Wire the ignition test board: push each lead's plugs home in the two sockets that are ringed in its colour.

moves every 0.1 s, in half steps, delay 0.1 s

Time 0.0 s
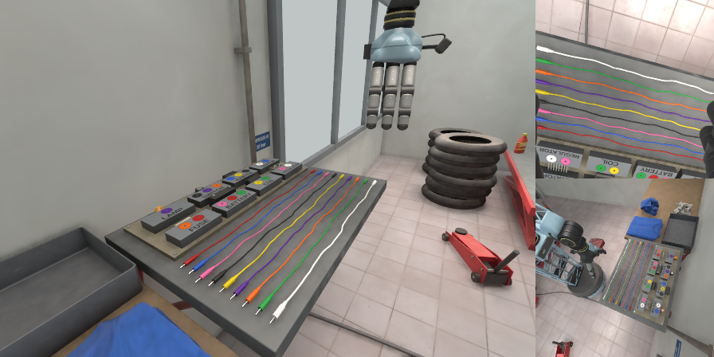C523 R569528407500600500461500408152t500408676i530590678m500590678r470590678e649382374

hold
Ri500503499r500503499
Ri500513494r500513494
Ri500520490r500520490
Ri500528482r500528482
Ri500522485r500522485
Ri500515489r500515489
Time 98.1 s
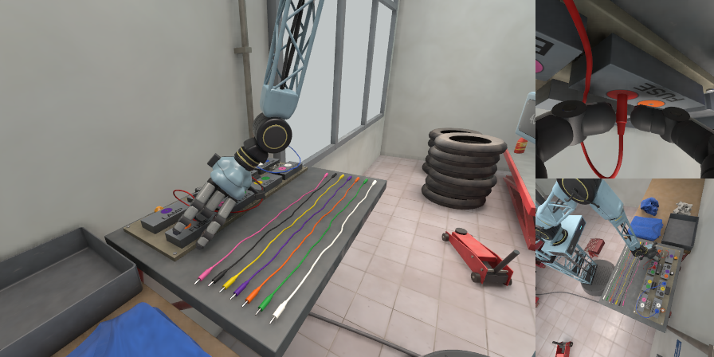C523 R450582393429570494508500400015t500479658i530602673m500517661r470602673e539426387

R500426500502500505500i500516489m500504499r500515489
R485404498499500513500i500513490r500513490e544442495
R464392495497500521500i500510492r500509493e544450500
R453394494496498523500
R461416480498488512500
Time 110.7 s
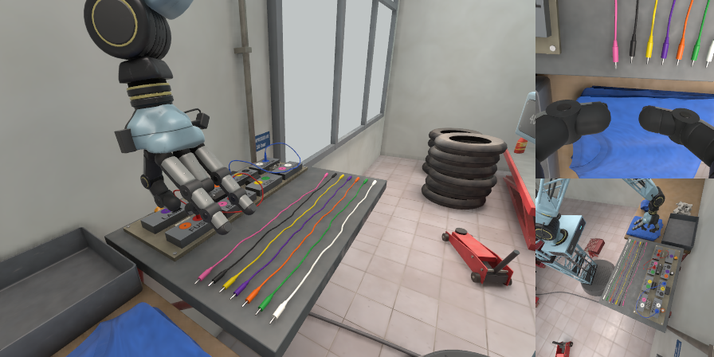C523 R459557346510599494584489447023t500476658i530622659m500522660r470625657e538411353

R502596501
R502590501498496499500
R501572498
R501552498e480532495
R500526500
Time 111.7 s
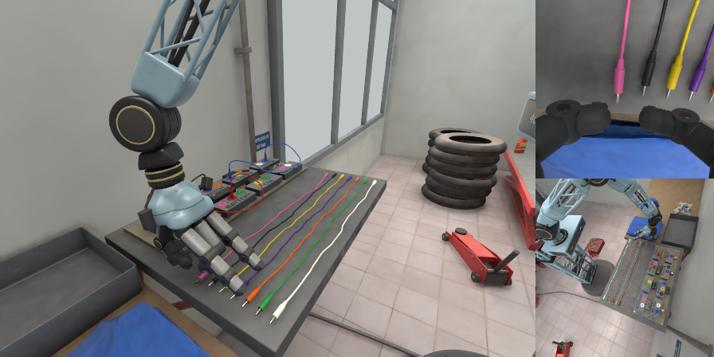C523 R460585346513599493587485454023t500476658i530622659m500522660r470625657e525429356

R516532529500504500500
R515536527t500504500m500495500
R511532518500502500500t500503500m500495500
R504522505t500503500m500495500
R501510498t500503500m500495500
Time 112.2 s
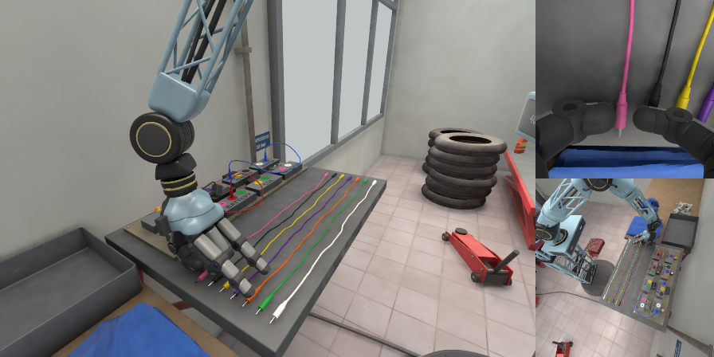C523 R463593351513599493586485452012t500481658i530621660m500516660r470625657e524433360

Rt500504500m500495500
Rt500504500m500495500
Rt500504500m500495500
Rt500500499m500499499
Rt500501498i500502498m500497497r500497503
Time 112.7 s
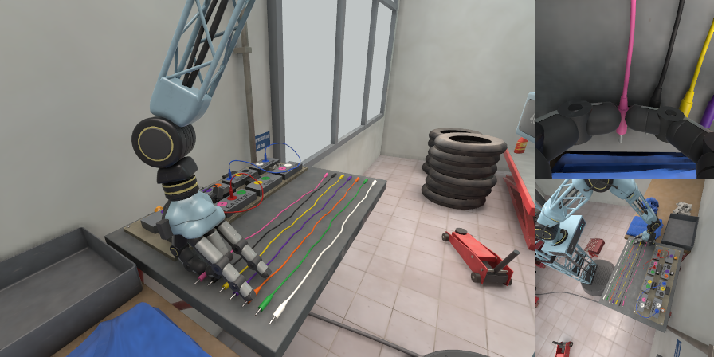C523 R463594351512599493586486452002t500485658i530621660m500510660r470625657e524434359

Rt500502498i500499501m500496497r500494505
R500502500i500497503m500495498r500493506
Rt500503499i500496503r500494505
R500498500m500494498r500493505
R500482500t500504498i500498502m500494497
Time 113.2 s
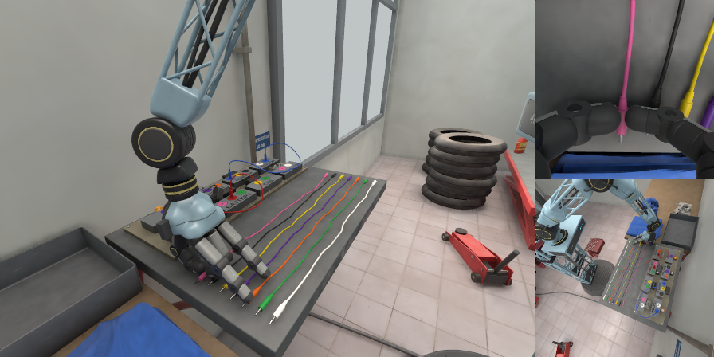C523 R463594351512599493586486452002t500484658i530618663m500510660r470619662e524434359

R501458503t500505498i500497502m500493496
R502428513503500499500i500496503m500492495r500496503
R502406524505500498500t500506497i500498502m500491495e537438491
R501394539508502498500i500497502m500490495r500496502e541434489
R502392554509502496500t500507497m500489494r500497502e540438490
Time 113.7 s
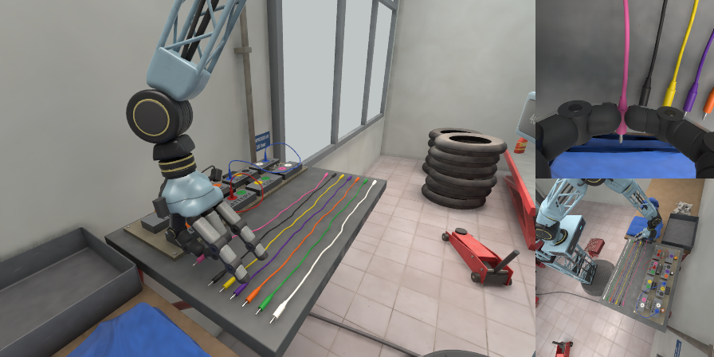C523 R463581354513599495586486452002t500485658i530614666m500510660r470611667e529425359

R504398571516502493500t500507496i500499501m500488493r500497502e533448486
R503408584524502490500t500508496i500498501m500487493r500497502
R501428595532504488500
R504446606538504485500t500509495i500499501m500486491r500497502
R506466616543504481500i500496502m500485491r500497502
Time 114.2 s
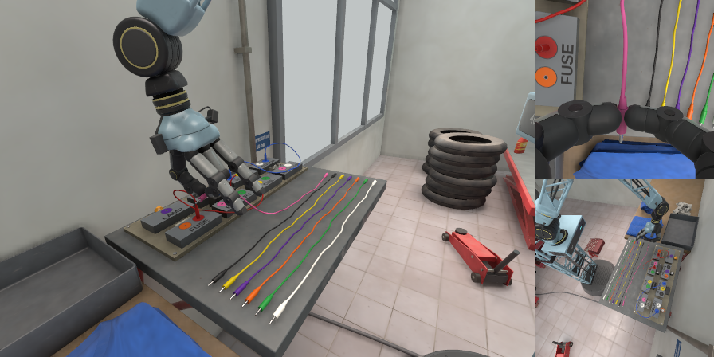C523 R464557372518598510585490448002t500485658i530610668m500510661r470607670e537412355

R504476619546504480500
R503482621549502479500t500510494i500498501m500484489r500497501
R504490619547502478500t500511494i500496502m500483489r500498501e453562462
R504516603544500479500i500494503m500482488r500497501
R503548584538500482500t500511493r500496502
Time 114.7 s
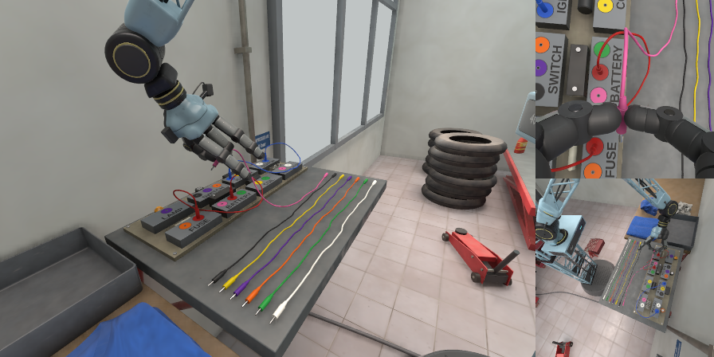C523 R466549403534583543582496442002t500485658i530607670m500510661r470603673e529421348

R502574554527500488500t500512493i500494503m500481487r500495502
R502584529518500492500i500494503r500495502
R501588510512498495500
R501584503506498497500
R500568500i500497501r500498501
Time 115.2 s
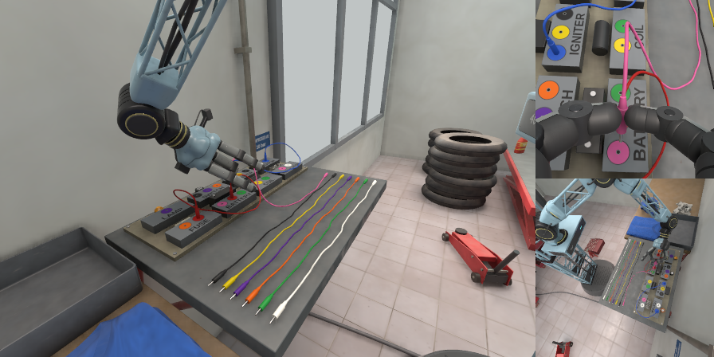C523 R467566416543569559581500441002t500485658i530597675m500510661r470597675e518442344

R502550501503500499500
R500528500
hold
R500500500
hold
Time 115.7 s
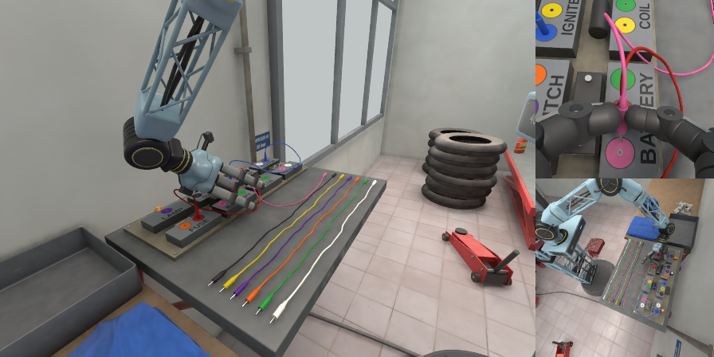C523 R466577416543567560581500441002t500485658i530594676m500510661r470595676e514451344

hold
hold
R496508495
R490518490
R492522491
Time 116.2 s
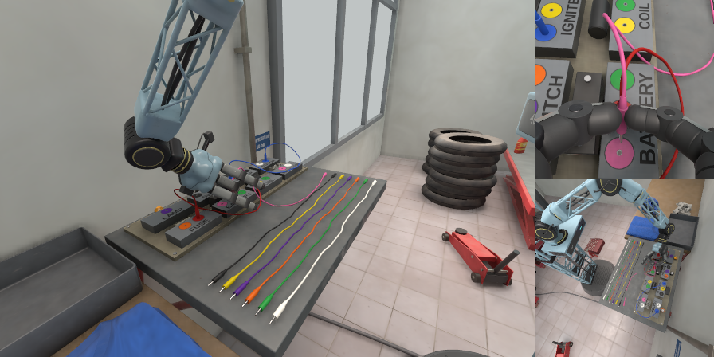C523 R466577416543567560581500442002t500485658i530594676m500510661r470595676e514451344

R496518495
R498510499
R499506497
R499506497
R498506496
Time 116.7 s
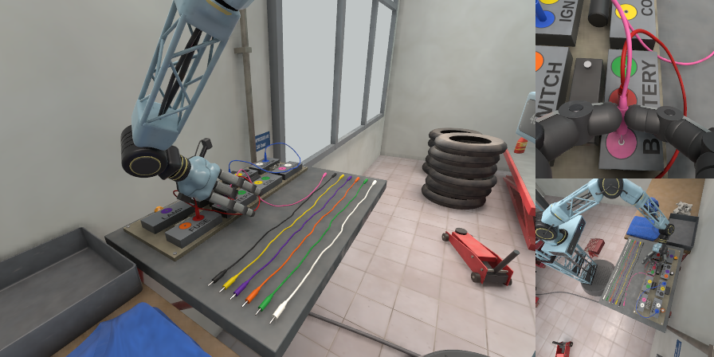C523 R465580414543567560581500441001t500485658i530594676m500510661r470595676e513455343

R496504495
R496502495
R495500493497498501500m500480486
R493500492
R491498488496500502500
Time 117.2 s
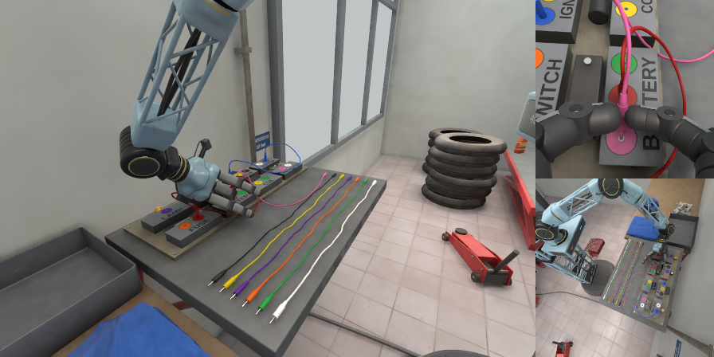C523 R464581413543567560581500442001t500485658i530594676m500510661r470595676e513455343

R488496484
R488496484496500502500
R488498484496500502500
R491500488496500502500
R493500489
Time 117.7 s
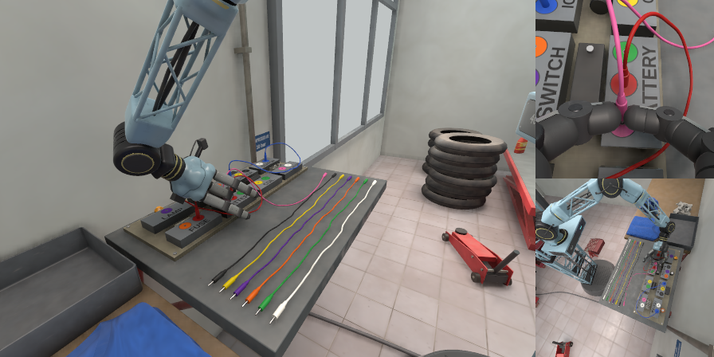C523 R462580410542570558581500442001t500484660i530594676m500509660r470595676e514454343

R497500494499500502500t500514490m500483489
hold
R501500498t500513492m500487493
hold
hold
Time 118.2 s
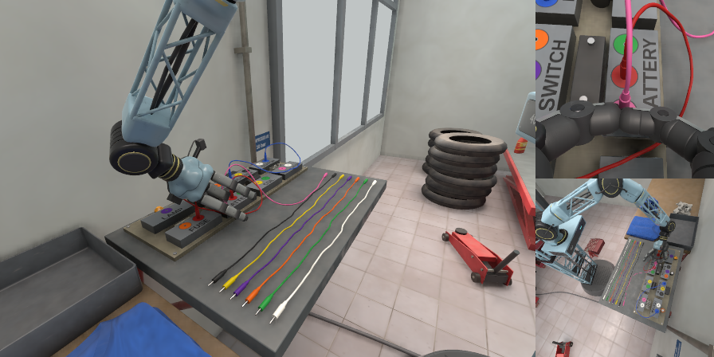C523 R461580409541571558581500442000t500486658i530594676m500504656r470595676e514453343

Rm500486493
hold
Rt500512492i500501500m500487493r500501500
Rt500505495i500511495m500496497r500510495
Rt500496499i500520489m500509502r500517491
